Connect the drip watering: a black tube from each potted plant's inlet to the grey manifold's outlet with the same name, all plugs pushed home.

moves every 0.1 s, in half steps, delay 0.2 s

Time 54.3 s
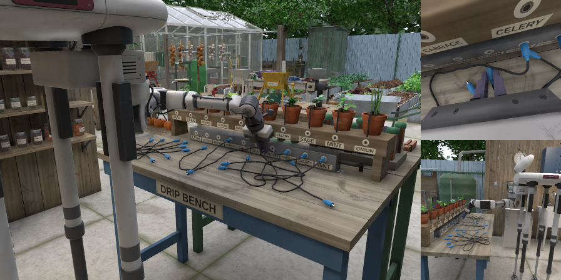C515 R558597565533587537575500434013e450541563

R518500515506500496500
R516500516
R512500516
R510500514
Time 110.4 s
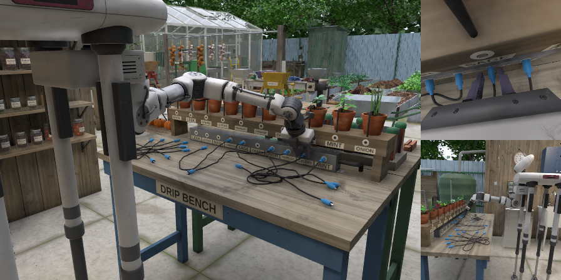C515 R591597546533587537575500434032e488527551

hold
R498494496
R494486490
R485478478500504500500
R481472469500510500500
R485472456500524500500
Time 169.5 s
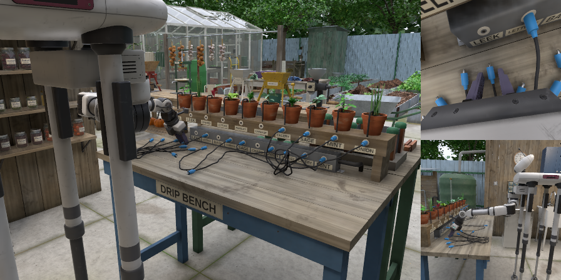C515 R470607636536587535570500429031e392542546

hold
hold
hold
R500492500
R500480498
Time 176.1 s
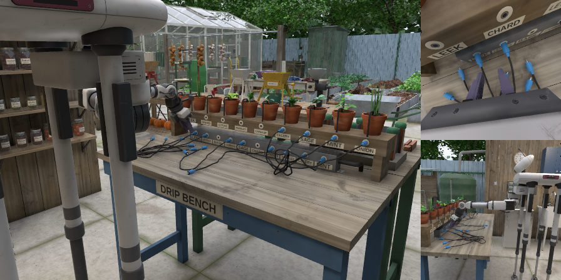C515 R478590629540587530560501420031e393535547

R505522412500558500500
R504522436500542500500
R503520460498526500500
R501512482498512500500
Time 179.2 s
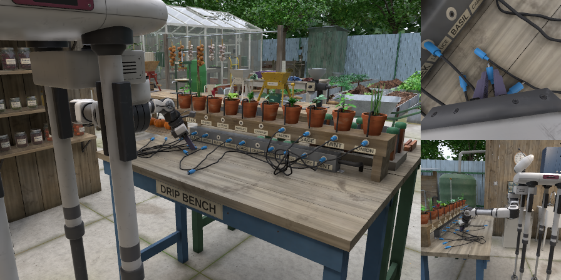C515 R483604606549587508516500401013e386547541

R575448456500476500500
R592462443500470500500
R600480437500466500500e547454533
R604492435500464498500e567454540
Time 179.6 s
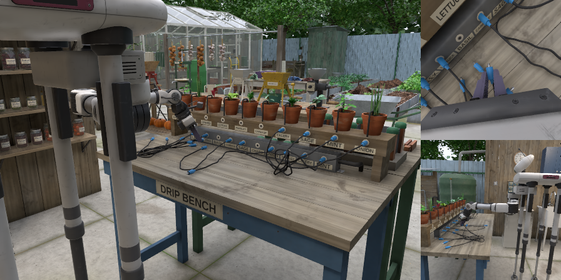C515 R493593600548587514528500404013e388538544

R604498435500462498500
R604500435500462498500
R604504437500462498500
R596510447500466498500e617498541
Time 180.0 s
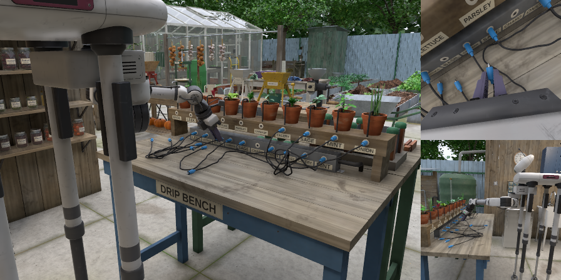C515 R515590586542587526552500415013e402529552

R587516463500472498500e611500531
R570522490498480498500
R552526508498488500500
R533522517
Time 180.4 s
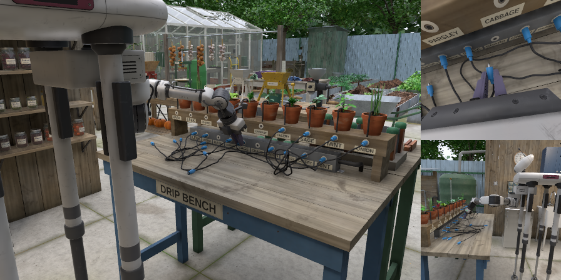C515 R536592574535586536571500430013e426528560

R518512515
R508504510
hold
hold
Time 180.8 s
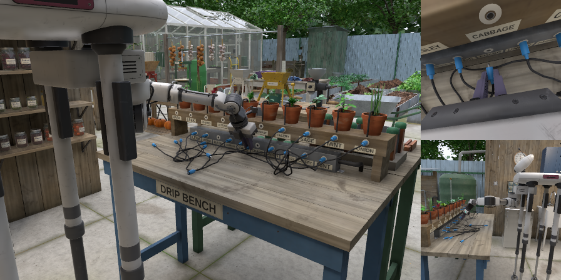C515 R544597577533587537575500433013e435531562

hold
hold
R508500506
R518502511
R522502513
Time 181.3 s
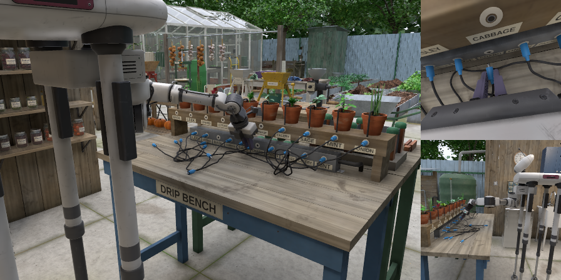C515 R544597577533587537575500433013e436532562

R520500513e518498501
R516498516e516494500
R512498516
R510500514
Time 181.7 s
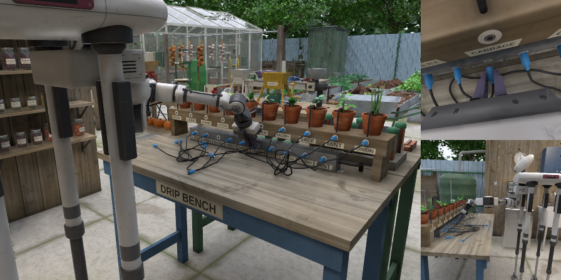C515 R549597580533587537575500433013e439532563

R510500516
hold
R508500512
hold
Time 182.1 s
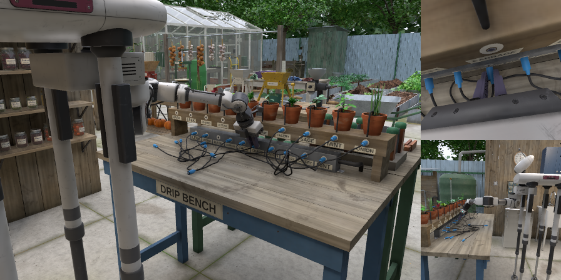C515 R550597582532588536574500433013e442532562

hold
R513502518
R517504524
R521504527
R521504525
R521502525
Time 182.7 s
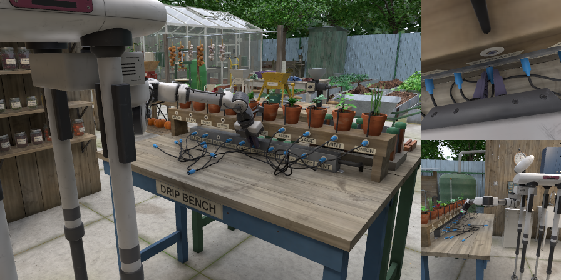C515 R550597582532588536575500433013e443532563

hold
hold
R517502524
R508502512
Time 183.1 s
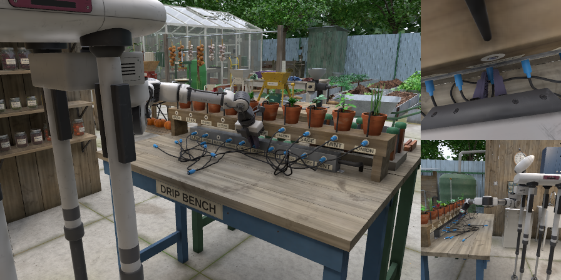C515 R551597583530589535575501433013e444532563

R500500502
R498500498
hold
hold
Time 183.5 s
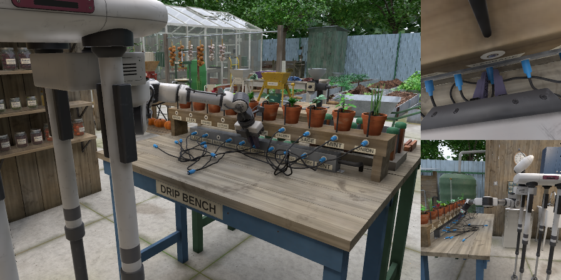C515 R551597583532587536574500433013e442533563

R498500500500500500518
hold
hold
hold
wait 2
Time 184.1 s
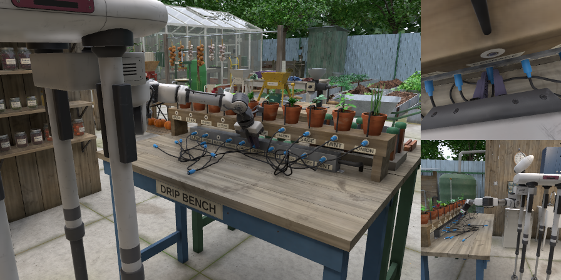C515 R551597583533587537574500433019e442533563

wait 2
R496494496
R492486490e492484498
R484472484e484474496
R475458481
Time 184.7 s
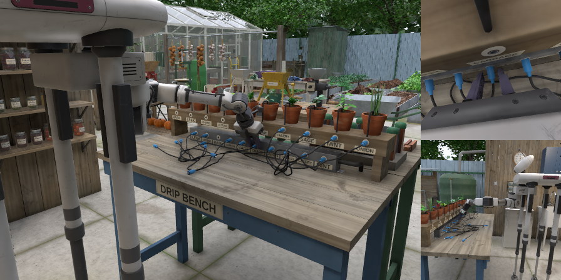C515 R550597582533587537574500433031e441533563

R465440481498500502500
R458426487496500504500
R448416496492500506500e458452485
R436414502490500508500e451446479
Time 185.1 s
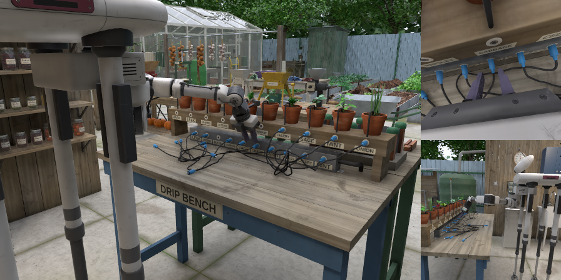C515 R545588579532587536575500433031e436527562

R422428504488500512500
R408448507484500512500
R396470511482500515500
R386488511482500517500e427494474
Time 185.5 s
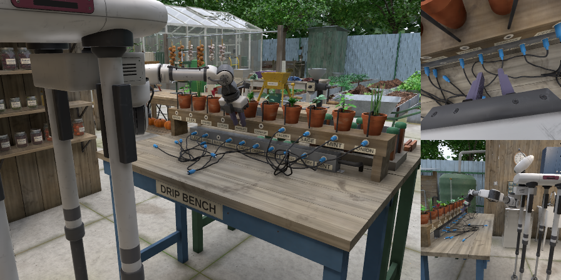C515 R531571579527591531575500433031e425517558

R382498512482500517500e427496470
R380502512480500517500e429500468
R378504512480500517500
R380502512480498517500
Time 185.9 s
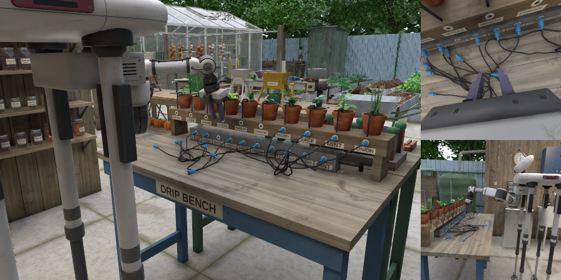C515 R508566581517597519575500433031e409515552

R390502509482498517500
R404502509484500514500e461496473
R432502506490500510500
R456502503494500508500
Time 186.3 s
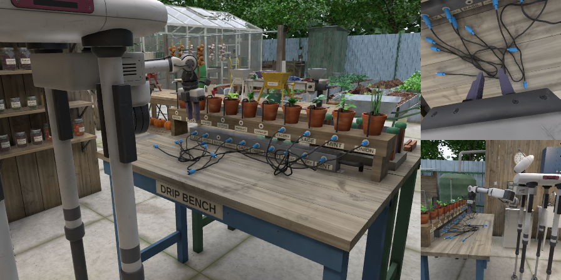C515 R483566583506600506575500434031e396517546

R480502503496500504500
R494500502
hold
hold
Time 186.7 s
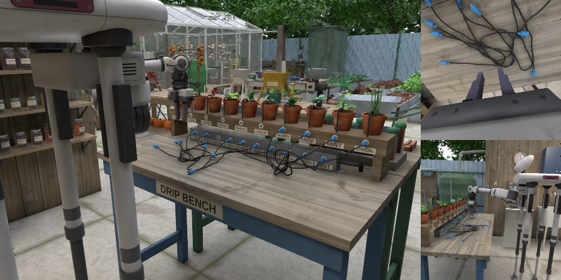C515 R472567584500600500575500433031e392516542

hold
R506510506504496498500
R514524516508488496500
R529540529514478490500
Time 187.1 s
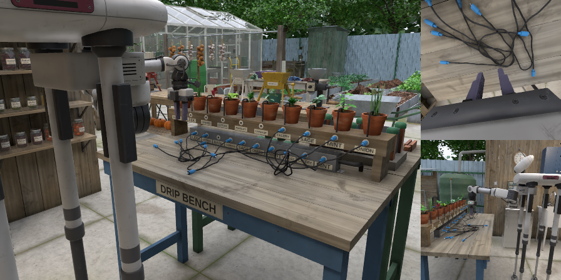C515 R472567584500600500575500434031e392516542

R541552545520468485500e510522514
R552552558528458483500e519518517
R560546568536452483500e529516523
R562542570538450485500e539514529
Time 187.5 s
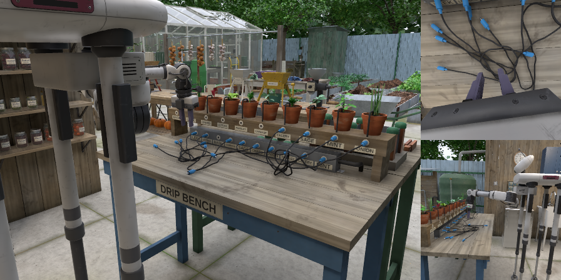C515 R479576592507599512586500449031e393520544

R558542566536454487500e549512533
R546550557532462491500
R533556543526470495500
R521548527516480498500
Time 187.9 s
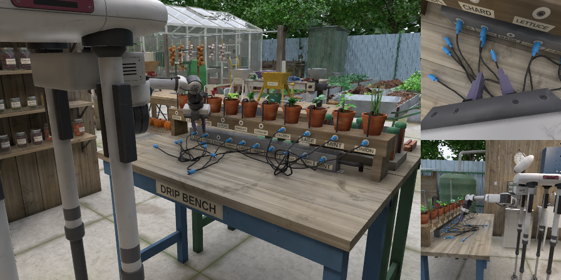C515 R492586606507592540598500482031e402523550

R512532516510488500500
R504516506
hold
hold
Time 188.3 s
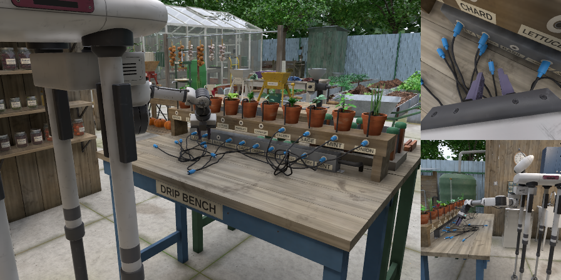C515 R496595611502587550600500495031e409529555

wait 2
R500514506500502500500
R498530514500504500500e502510502
R499544520500506500500
R501546522500506500500
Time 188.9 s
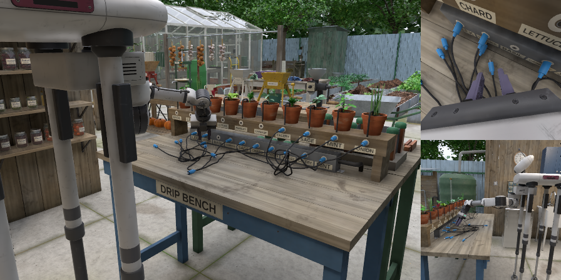C515 R496596612502586550600500495031e409530555

R500540516
R500526510
R500514504
hold
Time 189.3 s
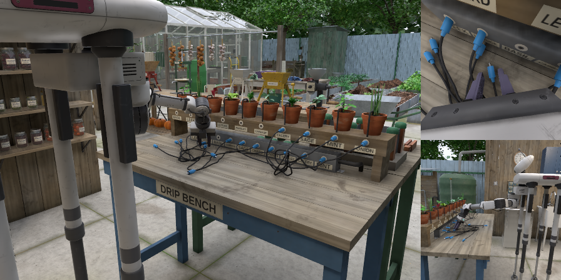C515 R496605616504587550600500491031e410535556

hold
R500500500500500500469
hold
hold
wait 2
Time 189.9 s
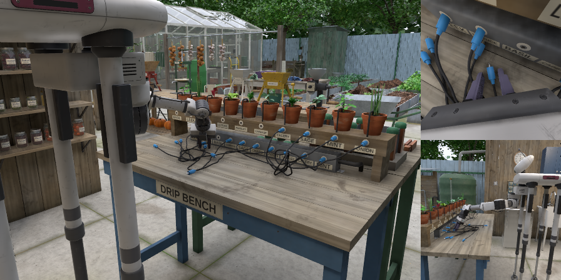C515 R496607616504587550600500491031e410536556

hold
hold
hold
R496494496
R492488490
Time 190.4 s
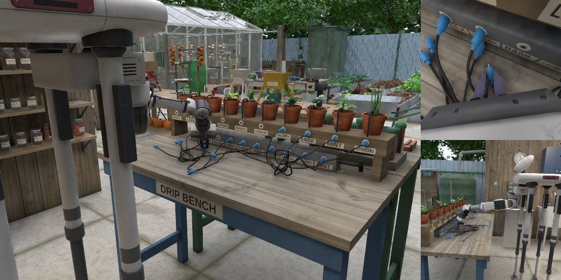C515 R496607616504587550600500491013e410536556

R487472482e482476491
R489456478500502500500e482464489
R497434476500504500500
R507416474498506500500
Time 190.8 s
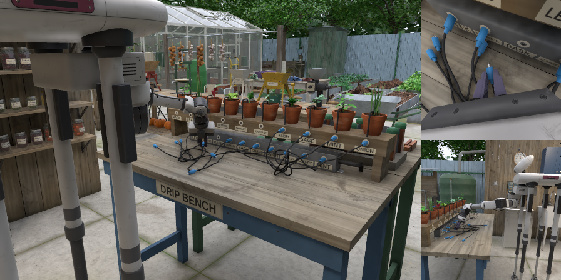C515 R494602614504586550600500491013e408533555

R521404467498510500500e498450490
R533400463500514500500e508444492
R547410457500518500500e514454496
R559430450500522500500e524466501
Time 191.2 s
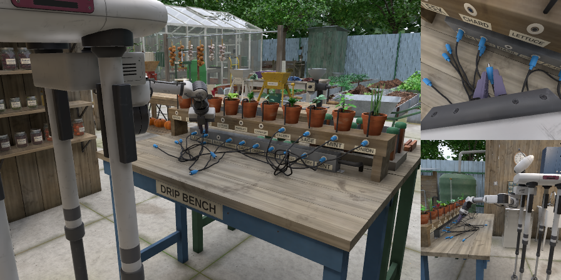C515 R496584607508587549599500485013e406524553

R572456440500526500500e532476507
R586476431500530500500e542484513
R592490425500532500500e547494517
R592498421498534500500e553502518
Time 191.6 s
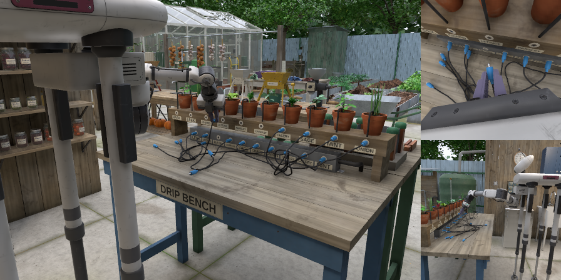C515 R508571597514587548596500471013e410516553

R592502421498534500500e555502518
R590502425500532500500e561504518
R582506440500528500500e559508516
R573512462500524500500e554512514
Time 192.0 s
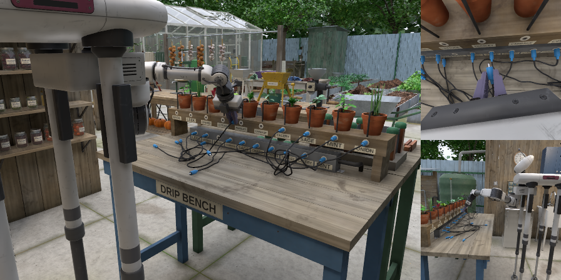C515 R527570581526587543586500448013e422515556

R558516490500514498500e544514511
R542520509500506498500
R526518515
R514510514500502500500
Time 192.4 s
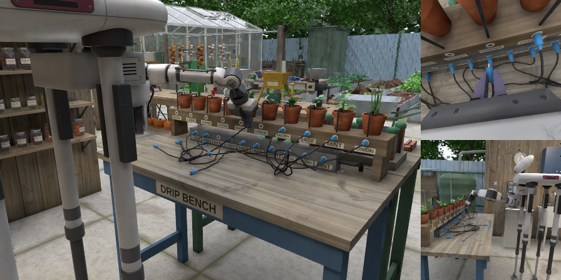C515 R544573572533587538575500434013e434517559

R506504508
hold
hold
hold
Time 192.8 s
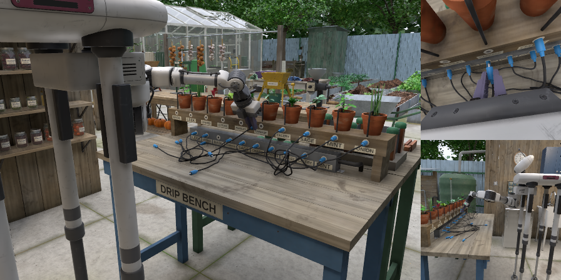C515 R547575575533587537574500433013e437519560

hold
hold
R508500506
R518500511498498500500
R520502515
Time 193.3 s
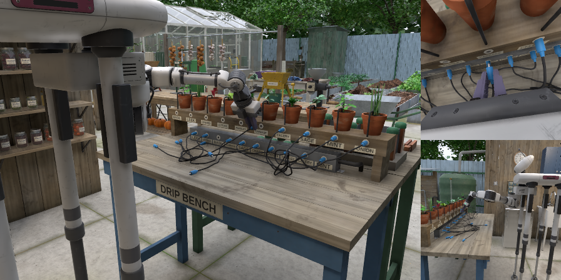C515 R547575575533587537575500433013e437519560

R518502515
R516500516
R514498516e516496500
R512500514
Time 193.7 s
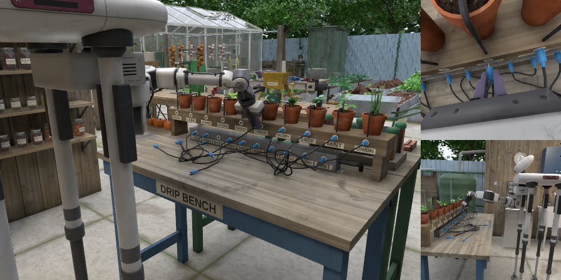C515 R551575578533587537575500434013e441521561

R508500514
R508500512
hold
hold
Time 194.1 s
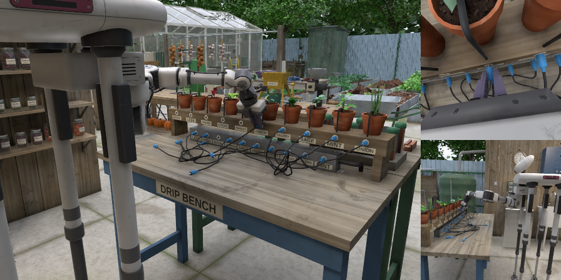C515 R553575579532588536575500434013e444520561

R510500516
R515500520
R517500524
R517500524
